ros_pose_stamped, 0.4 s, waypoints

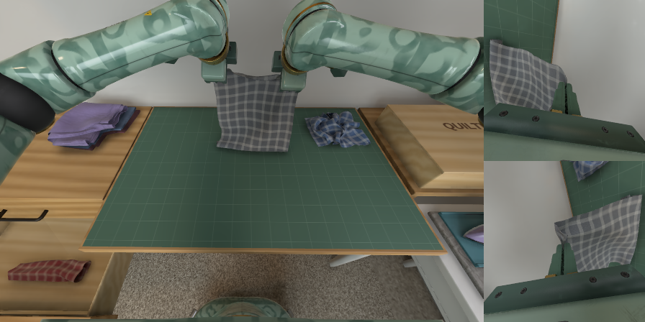R 649 -113 1051, 76 -4 -65, -65 5 -76, 2. L 659 52 1067, 76 -5 -65, 65 -5 76, 2. Base. Head 0 52. Camera 177 0 1283, 62 0 -78, 0 -100 0
right_pose: {position: {x: 0.6490, y: -0.1134, z: 1.0515}, orientation: {x: -0.621, y: 0.664, z: -0.302, w: 0.288}}
right_gripper: {position: 0.0020}
left_pose: {position: {x: 0.6594, y: 0.0519, z: 1.0666}, orientation: {x: 0.665, y: 0.619, z: 0.287, w: 0.304}}
left_gripper: {position: 0.0016}
base: {forward: 0.0000, left: 0.0000, turn_left: 0.000}
head: {pan: 0.002, tilt: 0.901}

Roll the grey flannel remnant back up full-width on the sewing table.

right_pose: {position: {x: 0.6846, y: -0.1159, z: 1.0298}, orientation: {x: -0.617, y: 0.661, z: -0.309, w: 0.295}}
right_gripper: {position: 0.0013}
left_pose: {position: {x: 0.6994, y: 0.0487, z: 1.0448}, orientation: {x: 0.661, y: 0.615, z: 0.295, w: 0.312}}
left_gripper: {position: 0.0005}
head: {pan: 0.002, tilt: 0.902}
